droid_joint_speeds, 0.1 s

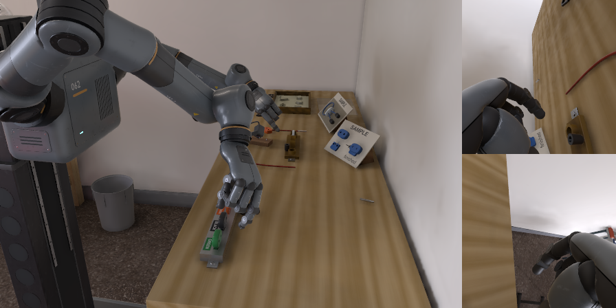R joints 120 52 -123 115 93 -85 112, 520 -199 153, -36 -22 -90, 68 -72 -9, 35, tips 17 11 124, 27 81 125, 6 44 75, -13 40 67. L joints -26 90 -1 95 -22 29 49, 528 464 106, 60 15 -78, -41 90 -14, 38, tips 17 -9 124, 27 -84 125, 6 -43 75, -13 -41 66. Torso joints 612. Base. Camera 682 -889 592, -21 89 -40, 98 22 -2

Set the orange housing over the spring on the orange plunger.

[0.00, 0.00, 0.00, 0.00, 0.00, 0.00, 0.00, 0.64, 0.000, 0.000, 0.000, 0.000, 0.000, 0.000, 0.000, 0.000, 0.000, 0.000, 0.000, 0.000, 0.06, -0.03, -0.06, -0.61, 0.18, 0.43, -0.08, 0.60, 0.000, 0.000, 0.000, 0.000, 0.000, 0.000, 0.000, 0.000, 0.000, 0.000, 0.000, 0.000, 0.000, 0.000, 0.000, 0.00]
